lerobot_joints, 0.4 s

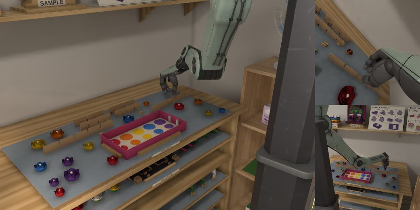R joints 46 31 57 26 -53 -55, 621 -446 941, 6 -17 -98, 100 -6 7, 20, tips 20 36 149, 30 76 150, 8 76 150, -13 48 80. Torso joints 824. Base. Camera -256 697 1506, 59 -70 -41, -77 -64 0
{"j1.pos": 46.1, "j2.pos": 31.0, "j3.pos": 57.1, "j4.pos": 25.7, "j5.pos": -53.3, "j6.pos": -54.8, "grip.pos": 18, "thumb_x.pos": 19.7, "thumb_y.pos": 36.5, "thumb_z.pos": 148.7, "index_x.pos": 30.3, "index_y.pos": 75.8, "index_z.pos": 150.0, "middle_x.pos": 7.8, "middle_y.pos": 75.9, "middle_z.pos": 150.2, "ring_x.pos": -13.5, "ring_y.pos": 48.4, "ring_z.pos": 79.7, "t1.pos": 824.1, "forward.pos": 0.0, "left.pos": 0.0, "turn_left.pos": 0.0}

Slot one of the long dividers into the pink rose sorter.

{"j1.pos": 46.2, "j2.pos": 31.2, "j3.pos": 55.8, "j4.pos": 25.6, "j5.pos": -51.5, "j6.pos": -56.1, "grip.pos": 18, "thumb_x.pos": 19.8, "thumb_y.pos": 36.2, "thumb_z.pos": 148.7, "index_x.pos": 30.2, "index_y.pos": 76.0, "index_z.pos": 150.0, "middle_x.pos": 8.3, "middle_y.pos": 75.9, "middle_z.pos": 150.0, "ring_x.pos": -13.5, "ring_y.pos": 48.7, "ring_z.pos": 79.7, "t1.pos": 824.1, "forward.pos": 0.1, "left.pos": 0.0, "turn_left.pos": 0.0}
